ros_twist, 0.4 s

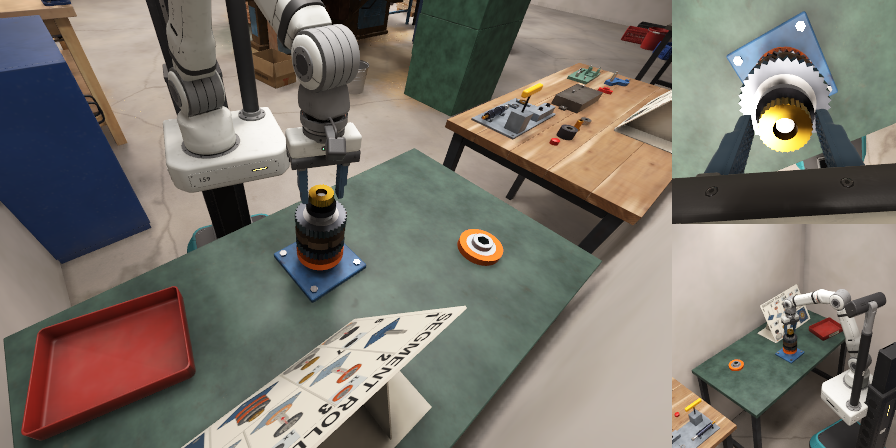R 553 160 204, 1 0 -100, -11 -99 0, 54. Camera 955 -1 569, -63 30 -71, 38 92 5

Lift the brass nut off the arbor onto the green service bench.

twist: {linear: {x: 0.001, y: 0.000, z: -0.004}, angular: {x: 0.00, y: 0.00, z: -1.92}}
gripper: {position: 0.054}
